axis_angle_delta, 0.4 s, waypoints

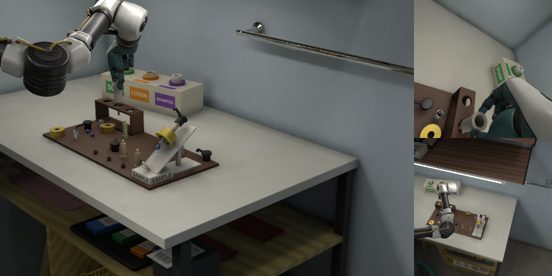R 460 -451 938, 0 0 -100, 68 73 0, 14, tips 15 25 124, 16 64 125, 6 44 68, -9 41 60, -21 40 54. Base. Camera -1131 -1425 1469, 86 38 -35, 40 -91 0

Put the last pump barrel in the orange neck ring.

position: 2.5 0.2 4.2; rotation: -0.02 -0.03 -1.00 2.5; gripper: 0.0; thumb: 0.1 1.0 -0.2; index: 0.1 -1.0 -0.3; middle: 0.0 0.0 -0.4; ring: -0.1 0.1 -0.4; little: 0.0 0.1 -0.2
base: 0.0 0.0 0.0
